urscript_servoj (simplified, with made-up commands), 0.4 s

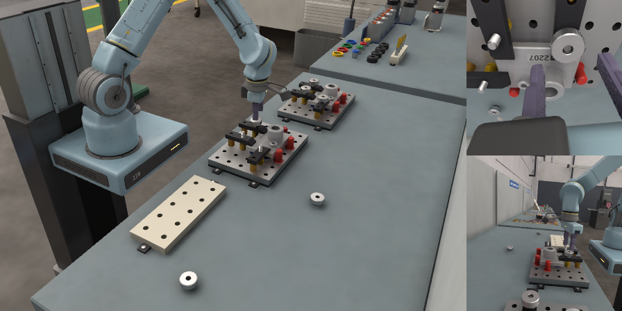R joints -78 39 -56 120 33 54 143, 404 253 119, 1 1 -100, -24 97 1, 50. Torso joints 504. Base. Camera 871 -672 667, -42 72 -56, 86 51 0
servoj([-1.3556, 0.6843, -0.9842, 2.0971, 0.5808, 0.9360, 2.5029])
rq_move(77)
set_torso([0.504])
set_base([0.000, 0.000, 0.0000])

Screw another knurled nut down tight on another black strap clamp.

servoj([-1.0947, 0.6153, -0.7646, 2.0167, 0.4089, 0.8680, 1.9078])
